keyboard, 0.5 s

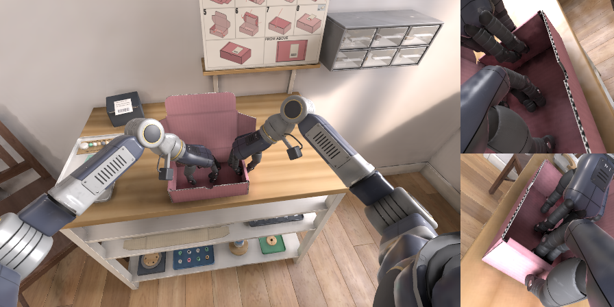R 40 515 427, -5 100 5, -99 -5 -11, 4, tips 16 38 123, 23 56 124, 6 57 124, -10 43 57, -22 41 52. L -82 537 410, -1 100 4, -95 0 -30, 38, tips 14 -19 125, 24 -72 126, 6 -73 125, -10 -40 66, -21 -39 59. Base. Head -14 46. Camera 1335, 0 72 69, 100 0 0

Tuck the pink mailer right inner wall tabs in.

R> a3 r8 w1 q1 l3 z12 thumb -2 -27 8 index 2 16 4 middle 1 18 5 ring 1 -2 1 L> z5 thumb 1 -1 0 index 0 -1 0
